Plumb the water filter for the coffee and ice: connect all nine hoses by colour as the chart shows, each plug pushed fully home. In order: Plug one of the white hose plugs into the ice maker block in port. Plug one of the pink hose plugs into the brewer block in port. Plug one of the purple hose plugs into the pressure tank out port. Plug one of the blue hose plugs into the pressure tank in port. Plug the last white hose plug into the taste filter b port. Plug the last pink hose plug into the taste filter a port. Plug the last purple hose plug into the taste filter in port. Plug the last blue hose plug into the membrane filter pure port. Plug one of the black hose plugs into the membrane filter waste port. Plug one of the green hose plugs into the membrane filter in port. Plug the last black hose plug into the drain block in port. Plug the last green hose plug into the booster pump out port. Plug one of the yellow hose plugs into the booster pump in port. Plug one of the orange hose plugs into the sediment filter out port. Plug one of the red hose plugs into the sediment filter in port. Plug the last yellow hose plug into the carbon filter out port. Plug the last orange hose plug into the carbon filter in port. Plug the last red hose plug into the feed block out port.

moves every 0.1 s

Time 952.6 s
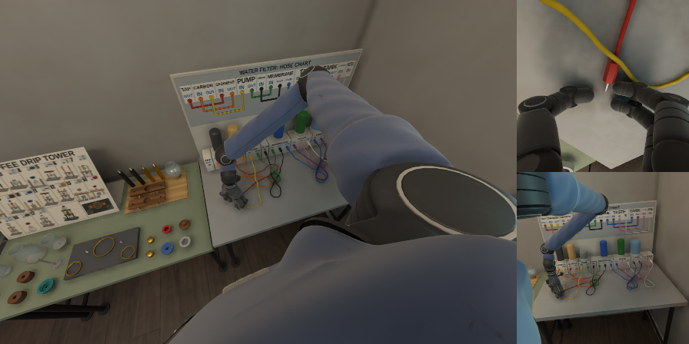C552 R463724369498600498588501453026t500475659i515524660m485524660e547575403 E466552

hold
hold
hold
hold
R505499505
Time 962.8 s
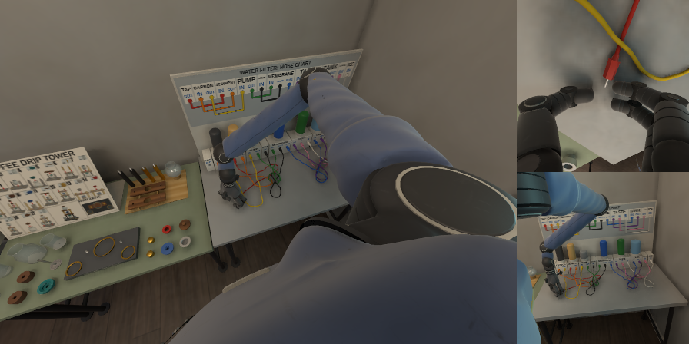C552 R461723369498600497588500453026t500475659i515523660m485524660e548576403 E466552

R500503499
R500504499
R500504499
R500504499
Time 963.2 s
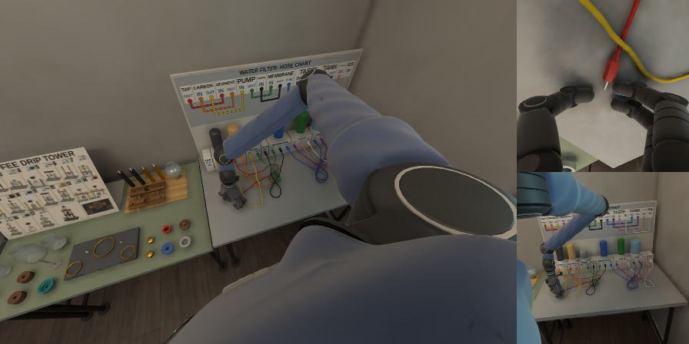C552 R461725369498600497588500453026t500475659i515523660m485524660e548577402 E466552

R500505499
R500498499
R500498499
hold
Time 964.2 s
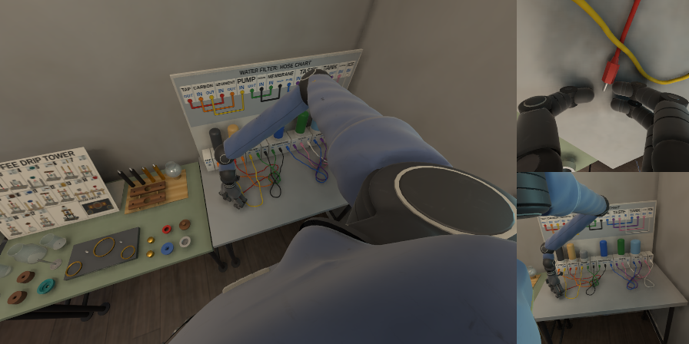C552 R463725370498600497588500453026t500475659i515523660m485524660e549577402 E466552

R511498512
R511498512
R511499512
R509499509
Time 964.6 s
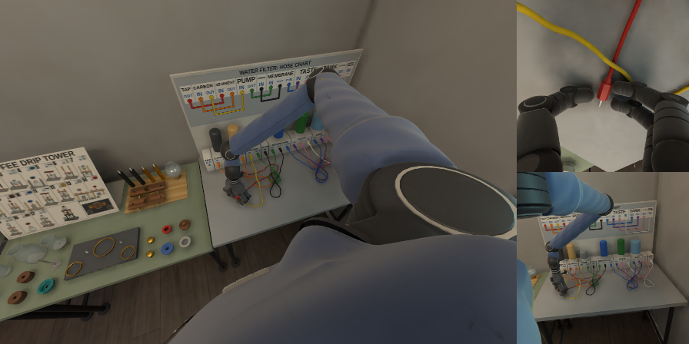C552 R467725375498600497588500453026t500475659i515524660m485524660e555575402 E466552

R507498507
R505498505
R503499502
hold
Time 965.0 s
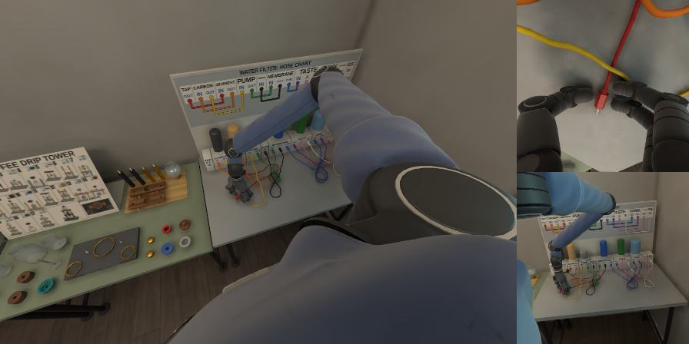C552 R470724379498600497588500453026t500475659i515524660m485524660e558575402 E466552

hold
Rt500501500i500499500m500499500
Rt500505500i500495500m500495500
hold
Rt500504500i500494500m500495500
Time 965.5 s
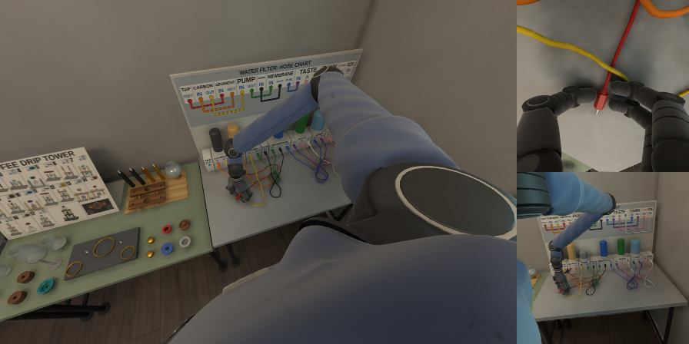C552 R470725378498600497588500453018t500479659i515520660m485520660e558575402 E466552

Rt500503500i500494500m500495500
Rt500503500i500494500m500495500
Rt500503500i500494499m500495500
Rt500499500i500494499m500495500
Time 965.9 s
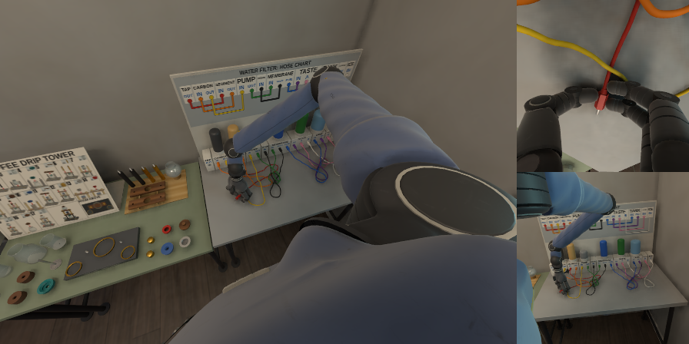C552 R470725378498600497588500453011t500481659i515515661m485515660e558575402 E466552

Ri500494499m500501500
R499500499i500494499
R499501499i500494499
R500501499t500502499i500499499m500500499
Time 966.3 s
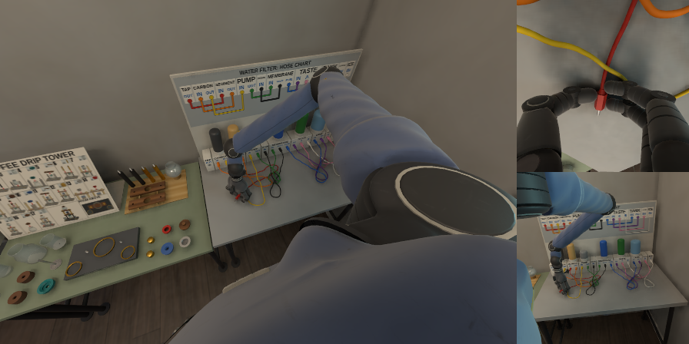C552 R470725379498600497588500453011t500479659i515511660m485516660e558575402 E466552

Rt500505497i500497498m500496498
R500501499
Rt500506498m500496499
R500501499i500496499m500496499
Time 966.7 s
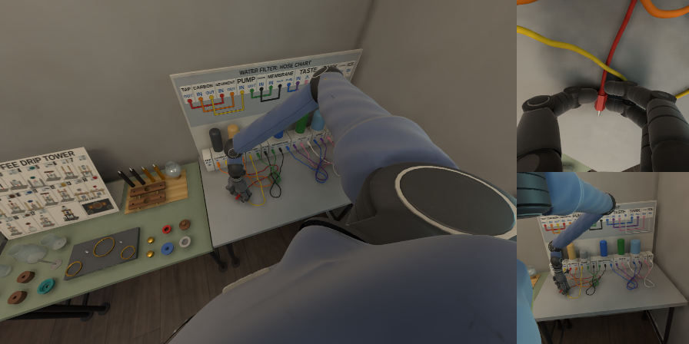C552 R470725379498600497588500453009t500481658i515511659m485515660e558575402 E466552

Rt500506498
Rt500506497i500495498m500495498
Rt500507497i500494498
R500502499
Rt500508496m500494497
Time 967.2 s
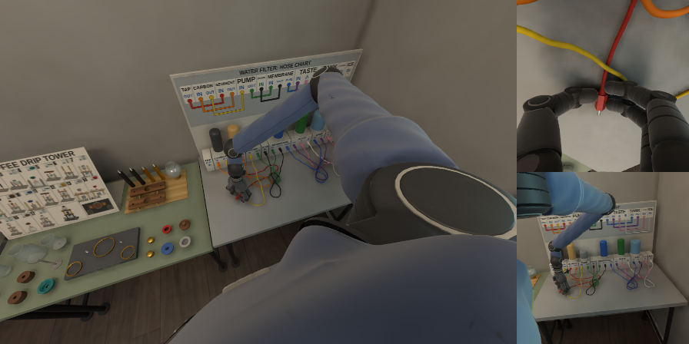C552 R470725379498600497588500453009t500481658i515511659m485514660e558575402 E466552

hold
Rt500508496i500493497m500493497
hold
R499493499500502500500t500509496i500492497
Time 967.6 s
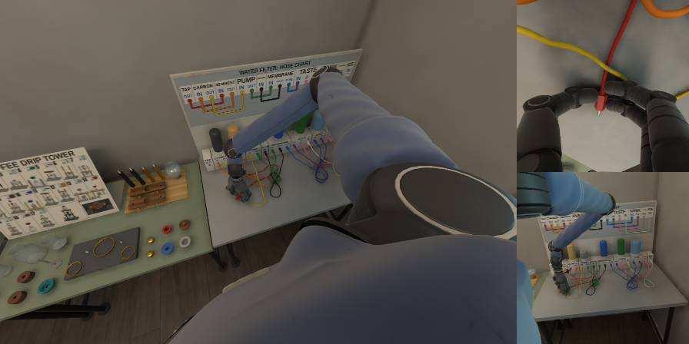C552 R470725379498600497588500453008t500482658i515511659m485514660e557575402 E466552

R497480500501505501500
R494470501502512501500t500510495i500491496m500491496
R491467502502522502500t500511494
R488469504502529502500e506490501
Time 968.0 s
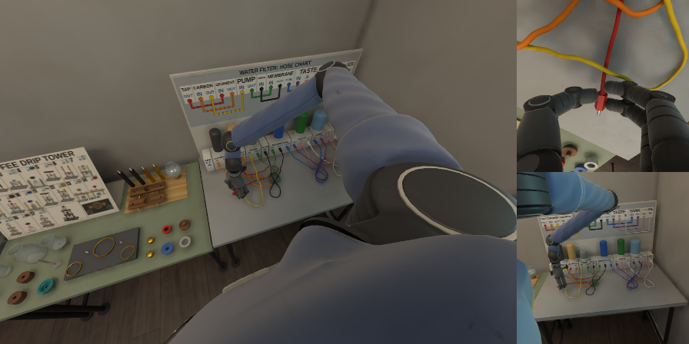C552 R467713380495600501573504432008t500482658i515510660m485514660e561571402 E466552

R488474505503531502500t500512494i500490495m500490496e500492501
R486476505503530501500
R486477505503530501500t500513493i500489494m500489495
R484479506504531501500
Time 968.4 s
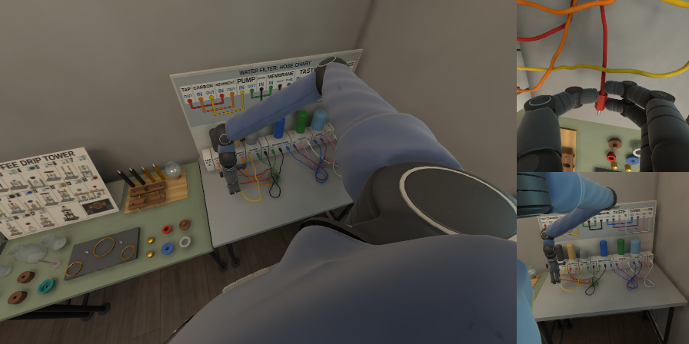C552 R461703383495600507533509406007t500482659i515510660m485514660e559568403 E466552

R484483506504530500500t500514492i500488493m500488494
R481488507504530499500e472498503
R478494508504531499500e465501502
R476498510504531499500e462505500
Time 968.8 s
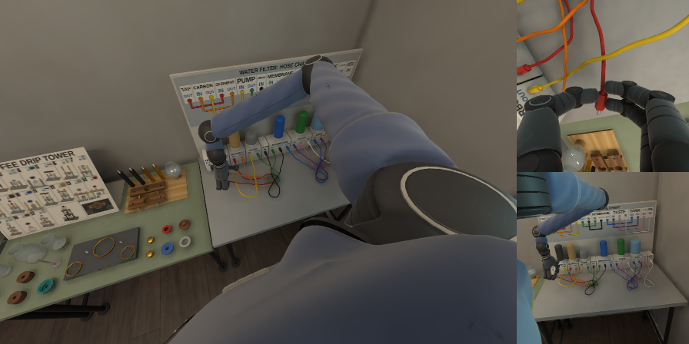C552 R452699387500599514486514402007t500483659i515510660m485514660e548568404 E466552

R475500510504530498500e456498500
R475501510504530498500e449489499
R475500510503530498500e447484497
R475500511503531498500e449486495
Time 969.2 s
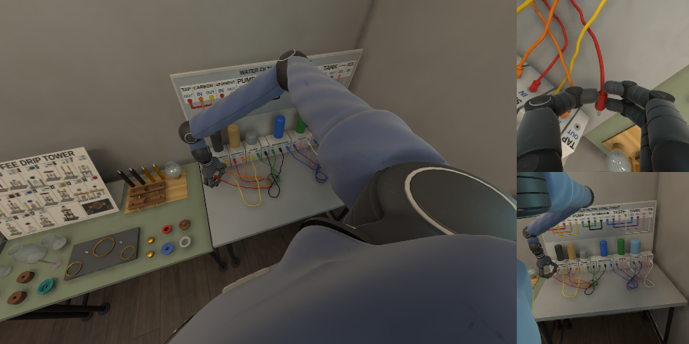C552 R441700392510598516444519419007t500483659i515510660m485514660e527564403 E466552

R476501512503531497500e451489493
R477503515503531497500e455500491
R478506518503530496500e457503489
R480514525503524496500e452503486
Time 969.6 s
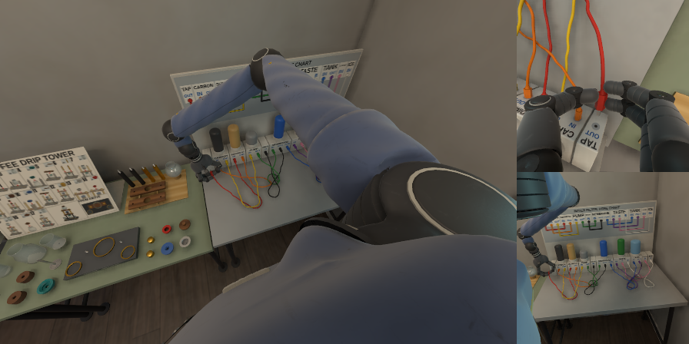C552 R432703401522597512415525454007t500483659i515510660m485514660e507561400 E466552

R482521534502514495500
R487520533502505496500
R493517524502501497500
R496507514
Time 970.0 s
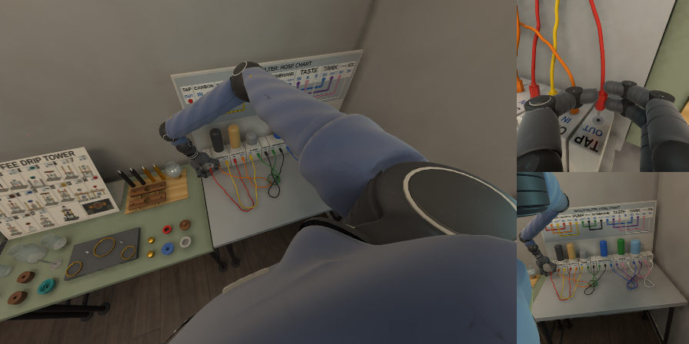C552 R427712413529595511413531462007t500483659i515510660m485514660e492568393 E466552

R499502504
hold
R500498498
hold
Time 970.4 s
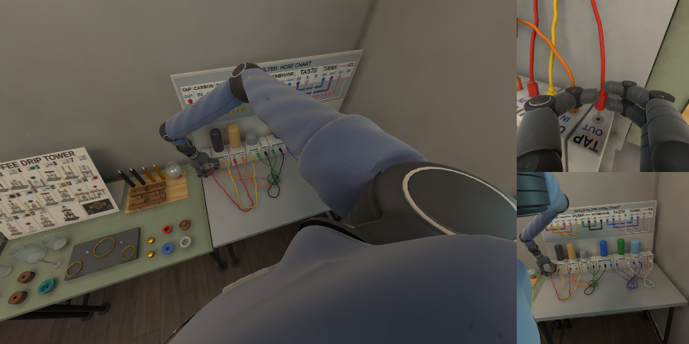C552 R427713414529595512413531462007t500483659i515510660m485514660e491569393 E466552

hold
hold
hold
hold
R500498499
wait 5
R499498500
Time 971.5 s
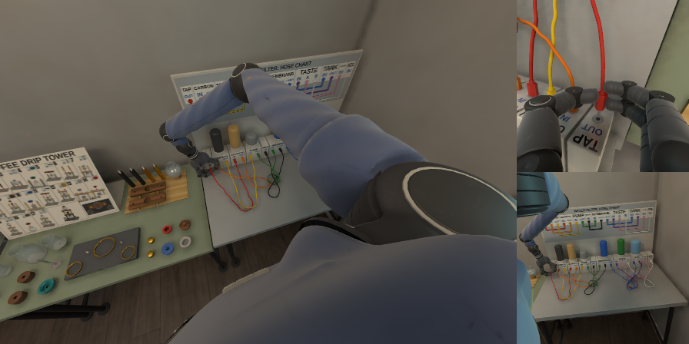C552 R427713414529595512413531462007t500483659i515510660m485514660e491569393 E466552

R499498503499499500500
R498498504
R498498504
R498498504
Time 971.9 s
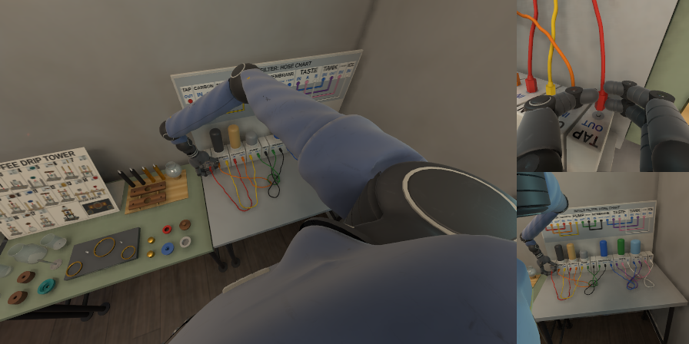C552 R426713416529595512413531461007t500483659i515510660m485514660e491569393 E466552

R499498504
R498498504
R498498505
R498498506500501500500
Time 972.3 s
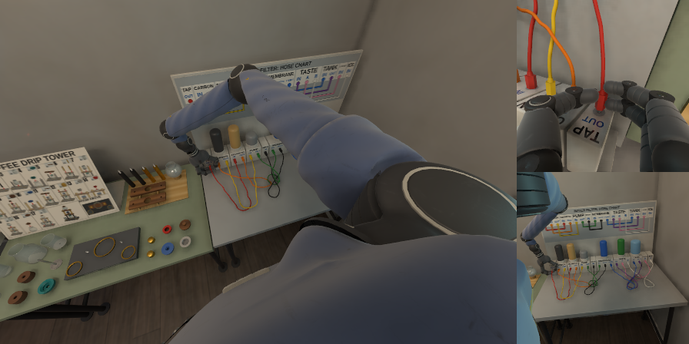C552 R425713418529595512413531461007t500483659i515510660m485514660e490569393 E466552

R497498506
R497498505500501500500
R497497507500502500500
R497497508
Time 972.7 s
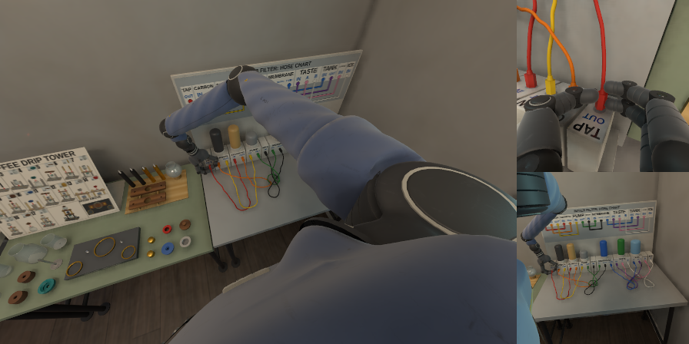C552 R425713420529595510413531462007t500483659i515510660m485514660e489570393 E466552

R496498509499501500500
R497498506
Rt500515492i500487493m500487494
R498498506
hold
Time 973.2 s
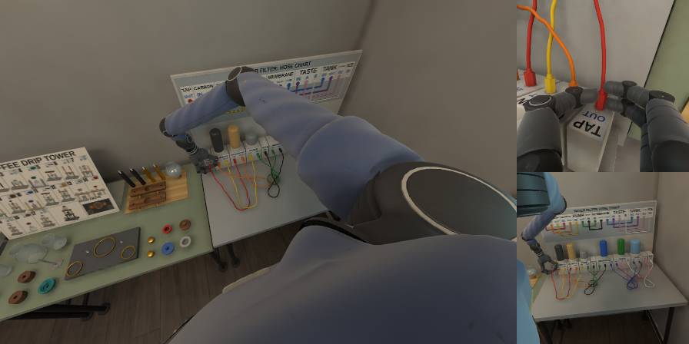C552 R424713421529595509412530462007t500482659i515510661m485514660e488571392 E466552

Rm500487493
R499498502t500511494i500492495m500492495
R500498498t500501498i500503498m500501498
R500499497t500494501i500512500m500508500
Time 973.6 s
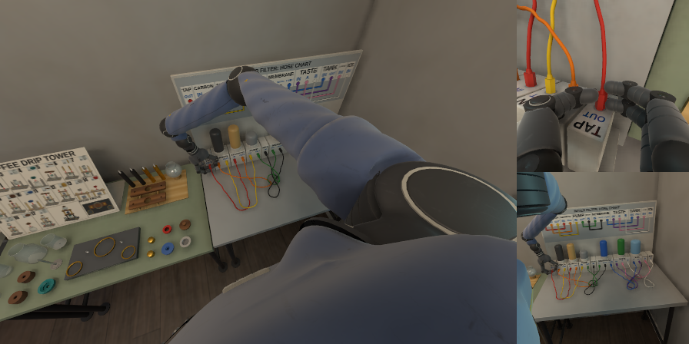C552 R424713421529595510412530463010t500482658i515512660m485515660e489571392 E466552

R500498497t500492501i500513499m500509500
Rt500493501i500511500m500509500
Rt500496500i500505500m500504500
Rt500499499
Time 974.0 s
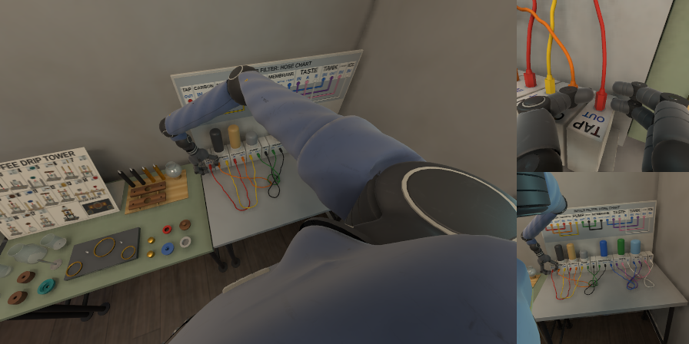C552 R425712420529595509412530463027t500474659i515524660m485524660e489570392 E466552

R500496497t500501499
R499487491e497494501
R498476483t500501500e500484503
R503471470500500501500e503469505
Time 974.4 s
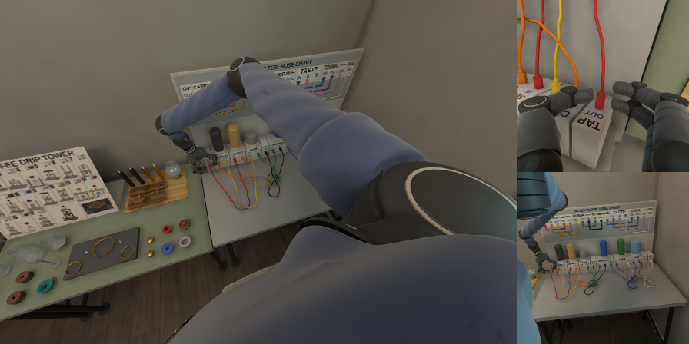C552 R424706416529595509412530463026t500475658i515524660m485524660e490565393 E466552

R510471456499501502500e513468508
R514468452498502505500e533475513
R515465453497503509500e546480517
R515460458496503510500
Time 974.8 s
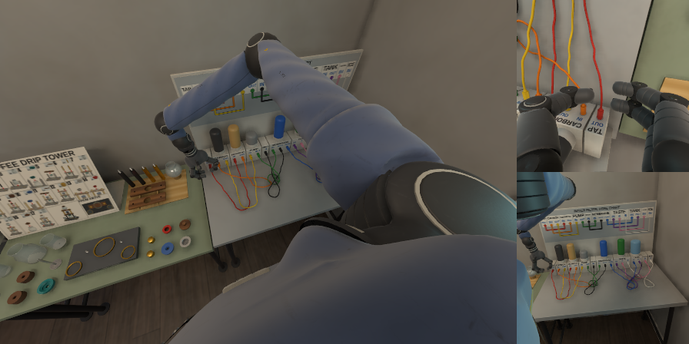C552 R430691395519598507409520465026t500475658i515524660m485524660e504551399 E466552

R515458458495503510500
R513459460496504510500
R511461463496504510500e545484507
R509469470496502508500e535488504
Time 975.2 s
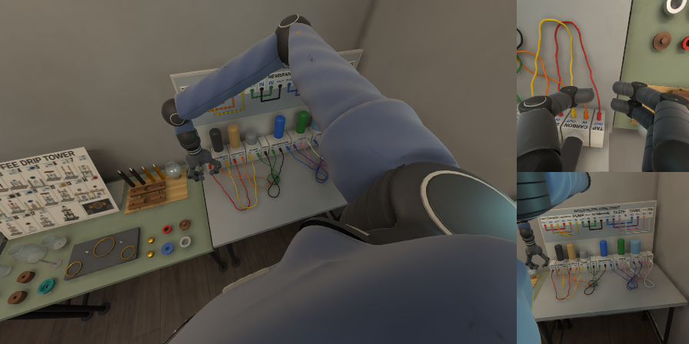C552 R435676380505600503405506468026t500475658i515524660m485524660e524543403 E466552

R506477478497502505500e527495503
R503489488498501502500e513502501
R500496496e506502501
Re503502501
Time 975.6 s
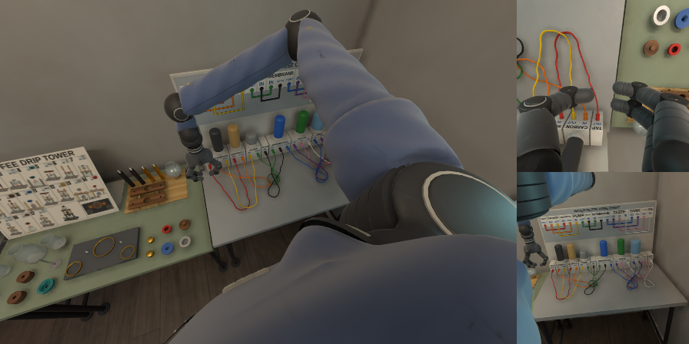C552 R436669374500600500405501469026t500475658i515524660m485524660e531541404 E466552

hold
hold
hold
hold
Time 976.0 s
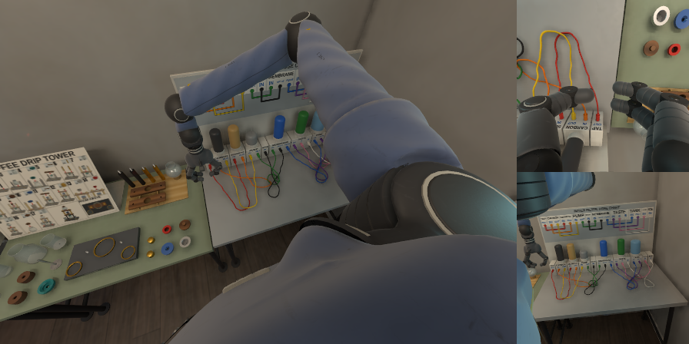C552 R437670374501600500405501469026t500475658i515524660m485524660e531541404 E466552

hold
hold
hold
hold
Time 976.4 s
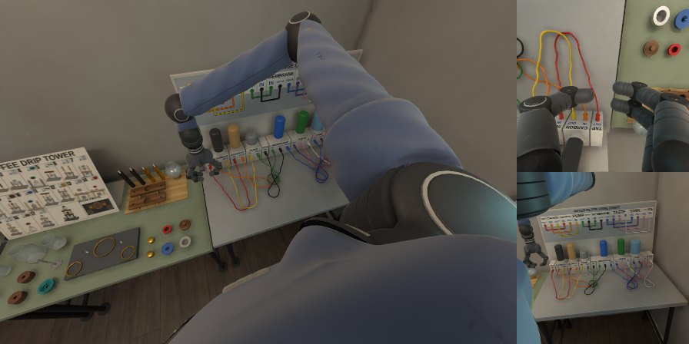C552 R437670374501600500405501469026t500475658i515524660m485524660e531541404 E466552

done
